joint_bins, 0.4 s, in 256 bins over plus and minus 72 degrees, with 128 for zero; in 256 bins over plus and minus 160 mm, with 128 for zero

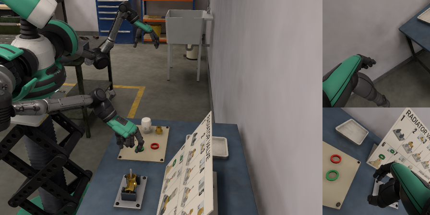R joints 110 66 -120 130 -135 66 -94, 454 -210 105, 1 0 -100, 99 -14 1, 48, tips 15 17 125, 24 80 126, 6 79 126, -10 40 66, -21 39 59. L joints 31 47 25 118 54 -115 5, 420 423 299, 0 0 -100, -100 0 0, 96, tips 15 12 123, 21 -106 124, 4 -106 125, -13 -107 122, -28 -104 102. Torso joints 272. Base. Camera 666 -1027 726, -10 87 -48, 99 11 0

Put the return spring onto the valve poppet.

120 104 130 129 122 131 142 77 128 133 128 128 122 128 128 122 128 128 128 128 128 128 128 128 128 128 128 128 128 128 255 128 128 128 128 128 128 128 128 128 128 128 128 128 128 128 128 128 128 128
